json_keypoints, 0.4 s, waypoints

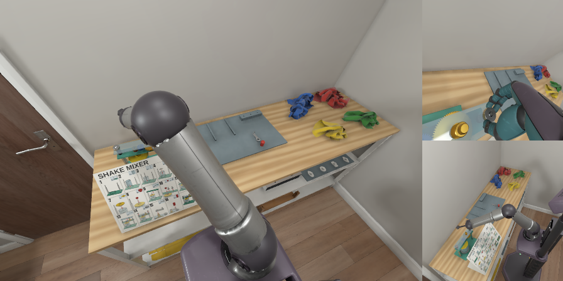R 619 136 227, 0 0 -100, 62 -78 0, 20, tips 15 29 124, 24 63 125, 6 64 125, -10 43 56, -22 42 51. Base. Camera 14 127 832, 61 -25 -75, -37 -93 0
{"arm": {"points": [618.2, 135.7, 346.6, 606.2, 151.8, 226.6, 630.9, 120.6, 226.6], "thumb": [14.8, 28.8, 124.0], "index": [23.6, 63.3, 125.4], "middle": [6.0, 64.1, 124.9], "ring": [-10.1, 42.8, 55.7], "little": [-21.9, 41.7, 51.0]}, "base": [0.0, 0.0, 0.000]}

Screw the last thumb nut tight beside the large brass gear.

{"arm": {"points": [619.2, 137.4, 346.6, 620.0, 148.5, 226.5, 618.8, 123.9, 226.8], "thumb": [16.7, 42.7, 120.1], "index": [22.7, 56.2, 123.7], "middle": [5.6, 58.1, 122.3], "ring": [-10.4, 42.6, 55.5], "little": [-21.5, 41.7, 51.2]}, "base": [0.1, 0.1, 0.000]}
